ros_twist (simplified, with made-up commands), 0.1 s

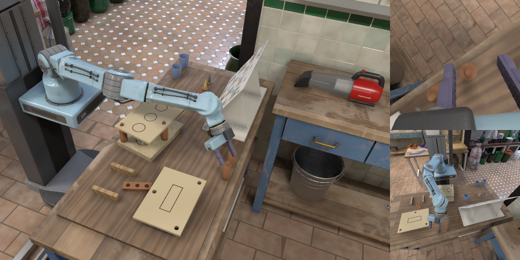R 877 -109 141, 61 -28 -74, -42 -91 0, 50. Base. Camera 1038 -972 1049, -25 69 -68, 93 37 4

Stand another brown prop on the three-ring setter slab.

twist: {linear: {x: 0.006, y: 0.027, z: -0.107}, angular: {x: 0.01, y: -0.01, z: 0.09}}
gripper: {position: 0.050}
cmd_vel: {linear: {x: 0.000, y: 0.000}, angular: {z: 0.00}}
